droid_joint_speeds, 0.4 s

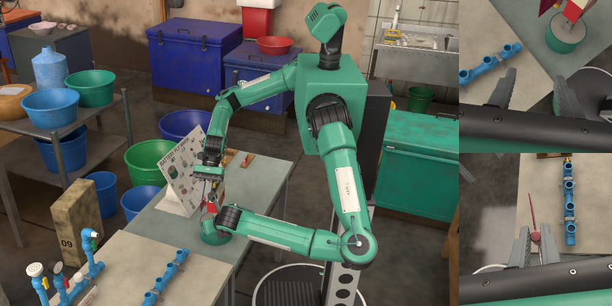R joints 63 12 -90 99 -125 46 11, 489 197 317, 13 67 -73, 98 -19 -1, 14. L joints -18 57 5 117 -90 61 126, 444 345 305, 30 -64 -70, -91 -42 -1, 50. Torso joints 847. Base. Camera 337 1480 1277, 4 -86 -51, -100 -5 0

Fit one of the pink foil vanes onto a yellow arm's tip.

[0.00, 0.00, 0.00, 0.00, 0.01, 0.00, 0.00, 0.75, 0.00, 0.00, 0.00, 0.00, 0.00, 0.00, 0.00, 0.54, 0.000, 0.000, 0.000, 0.000]
